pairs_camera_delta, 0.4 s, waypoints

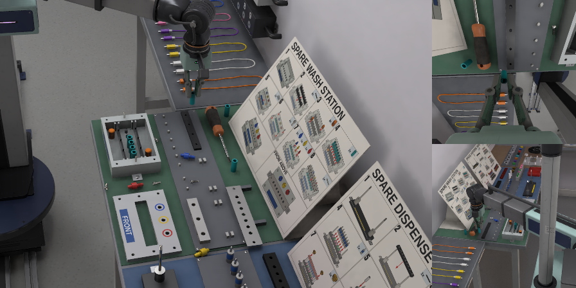R -61 -142 1741, -8 74 66, -96 11 -25, 13. Base. Camera 1137, 9 -74 -66

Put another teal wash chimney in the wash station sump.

position x=-127 y=+48 z=-106 rotation rx=+0.0 ry=+0.0 rz=+0.1 grip=-4 | base forward=+0 left=+0 turn_left=+0.0
